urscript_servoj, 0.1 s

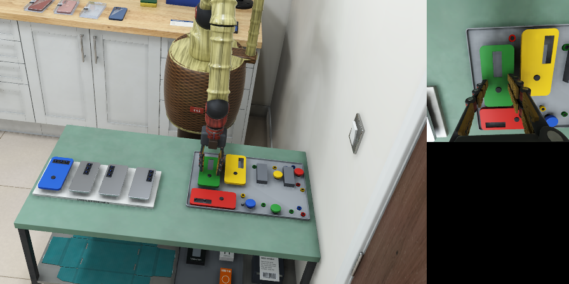R joints -13 30 34 97 0 19 8, 529 112 49, 0 0 -100, -8 100 0, 50. Torso joints 300. Base. Camera 1853 208 1220, -78 -6 -62, -14 99 9
servoj([-0.2200, 0.5233, 0.5927, 1.6904, 0.0032, 0.3307, 0.1339])
rq_move(159)
set_torso([0.300])
set_base([0.000, 0.000, 0.0000])

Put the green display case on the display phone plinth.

servoj([-0.2207, 0.5309, 0.5972, 1.6869, 0.0039, 0.3181, 0.1337])
set_base([0.000, 0.000, -0.0001])
